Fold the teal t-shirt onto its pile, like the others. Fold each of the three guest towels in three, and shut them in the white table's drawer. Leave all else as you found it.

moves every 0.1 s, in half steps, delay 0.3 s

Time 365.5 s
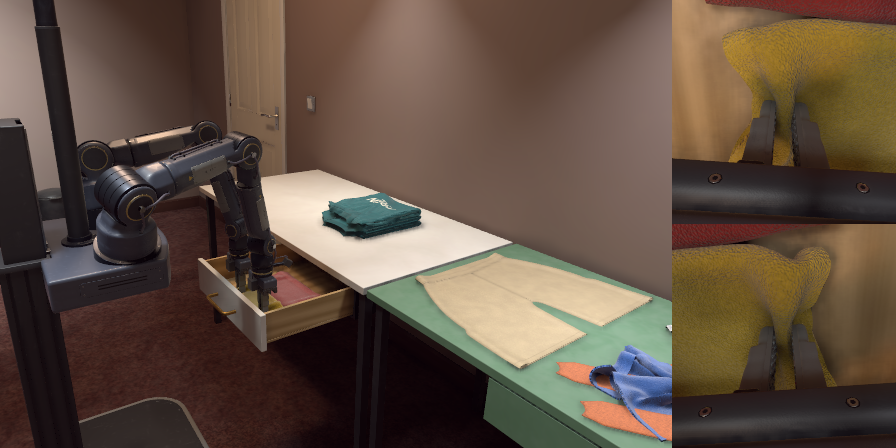C520 R448708619500600500556500417013e438574600 L424708654500600500556500417013e398577666

R498500500500500500509
hold
L498500500500500500509
hold
R498500500500500500510 L500500500500500500510
R500500496500500500506 L498500500500500500506
R502500494500500500505 L496500504500500498506
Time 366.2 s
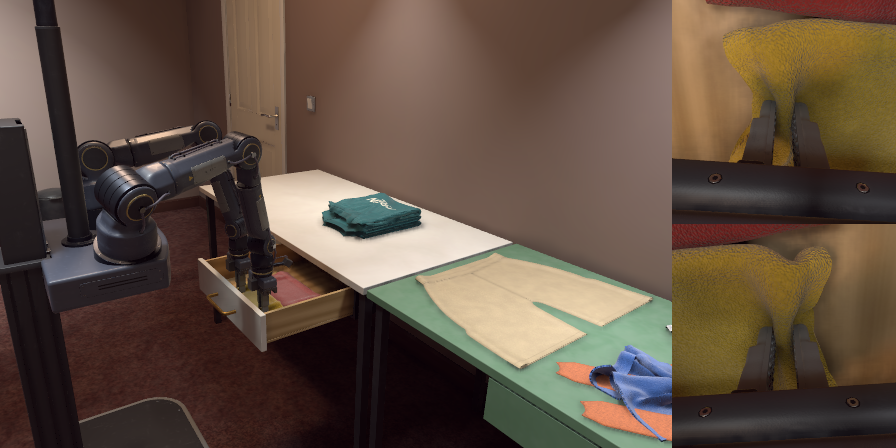C520 R448708619500600500556500417014e438574601 L424708654500600500556500417013e397577666

R504500492 L494500506
R504498492500498500513 L492500508500500500516
R506498490 L492500506
R506500490500500500524 L492500506500500500524
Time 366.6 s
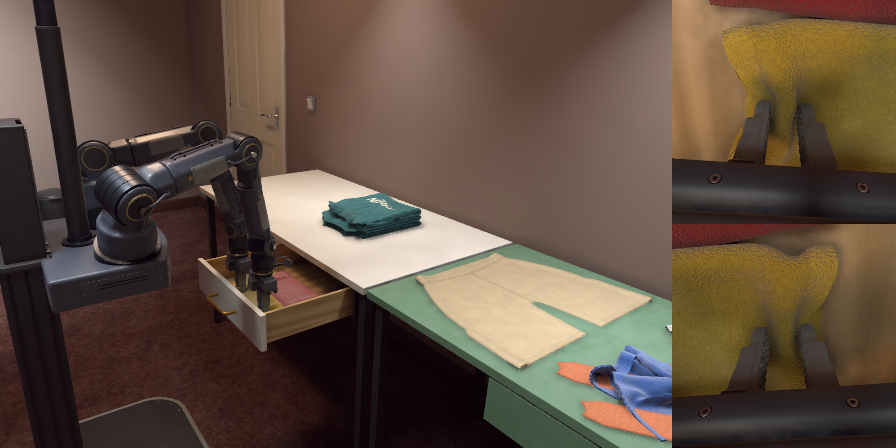C520 R448708618500600500556500417021e438574600 L423708655501600500556500417021e397576667

R504500490 L494500506
R504500492500500498509 L494500506500500500509
R504500492 L492500506
R504500492500500500500 L492500506
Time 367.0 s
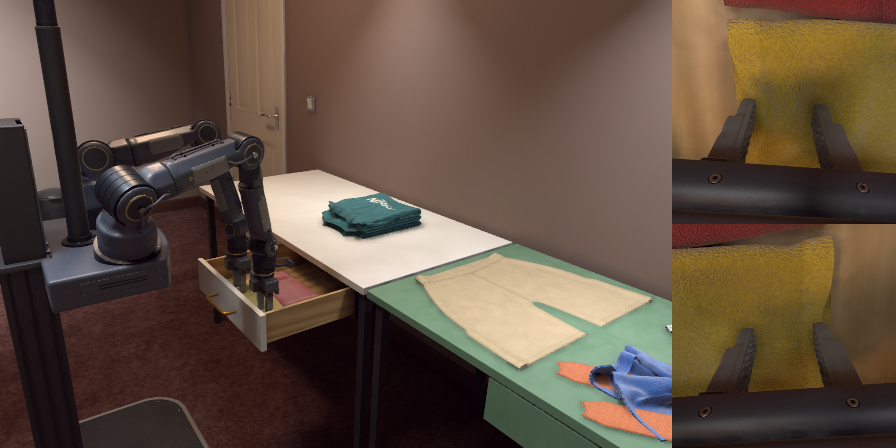C520 R449708616500600500556500417045e440573599 L422708657500600500556500417045e396576668

R504500492 L494500506
hold
hold
R498494498500500500497 L500494500
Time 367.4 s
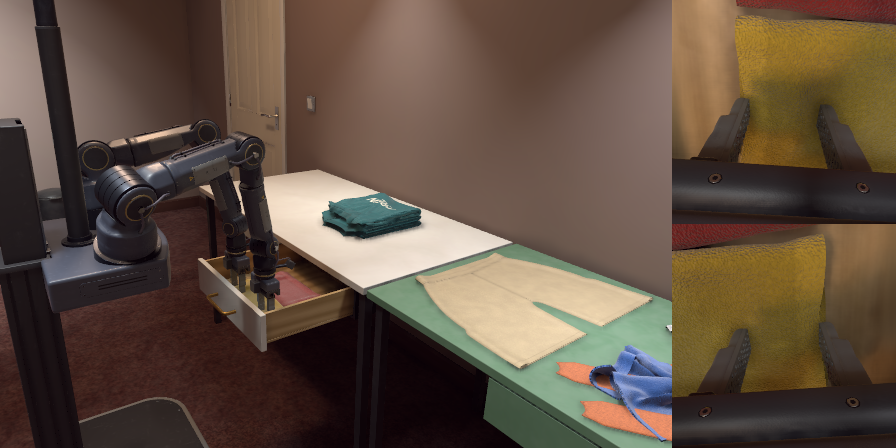C520 R451708615500600500557500418054e441573598 L421708658500600500556500417054e395576670

R498474498500500500496 L500474500500500500497
R498452498500500500507 L498450498
R500434498 L498434498500500500497
R498428500 L500430498
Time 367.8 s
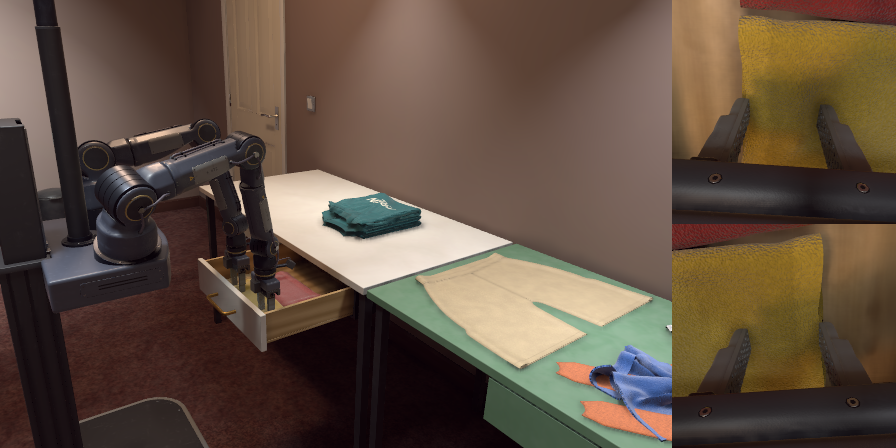C520 R450706614500600500557500418054e440571597 L421706659500600500556500417054e395574670

R498424500 L500426498
R498420500 L500420498
R500418498 L500416498
R504414496502500498496 L504414496502502500497e460442507
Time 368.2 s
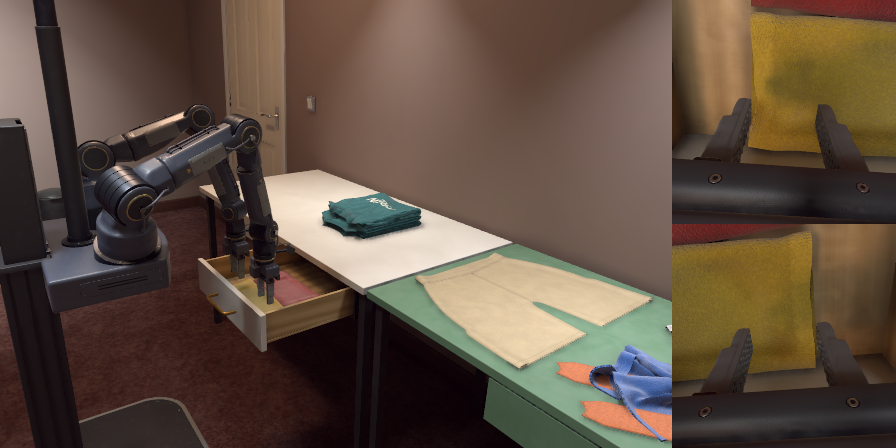C520 R450693614500600500556500417051e439561595 L421693658500600500556500417051e391565671

R510410492 L510412492
R516406486500500498495 L516406488502500498500
R522410482500500498500 L524410482
R528414478502500498500 L528414476502500498497
